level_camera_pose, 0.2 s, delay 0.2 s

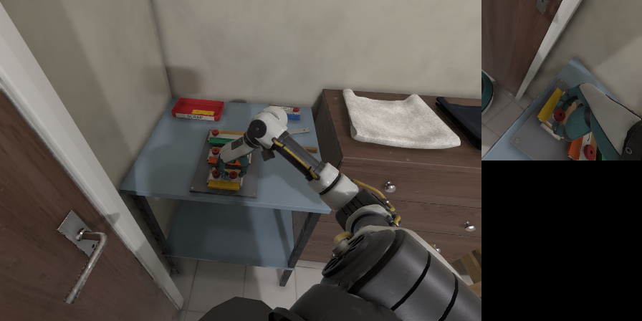R -15 554 479, 1 100 0, -100 1 -3, 31, tips 15 24 124, 24 70 125, 6 69 126, -10 41 66, -22 39 59. Base. Head -39 44. Camera 611, 1 72 70, 100 -2 0
R496638370501600500400501497031t500500500i500500500m500500500r500500500l500500500 B500500500 E500500

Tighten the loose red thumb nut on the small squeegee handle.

R496638370500600500411500455005t502518496i499490498m500490497r500500497l501500497 E501500
